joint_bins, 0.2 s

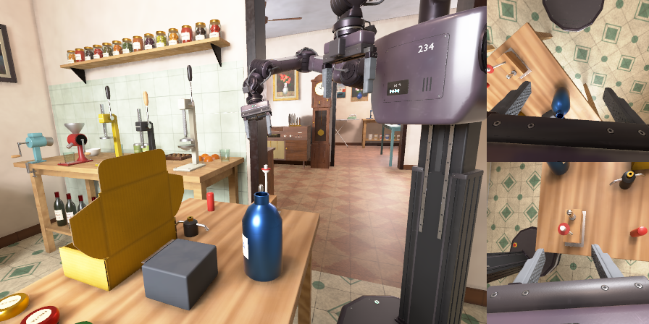R joints 8 111 -15 112 -54 37 74, 420 -369 1055, 16 45 -88, 74 -64 -19, 70. L joints 160 5 -126 111 -35 56 -159, 376 -18 1176, 0 0 -100, 0 100 0, 110. Torso joints 762. Base. Camera 882 422 1126, -44 -88 -19, -89 45 -4

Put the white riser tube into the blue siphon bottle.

135 110 88 126 171 128 71 92 128 128 128 127 128 128 127 255 127 128 128 128
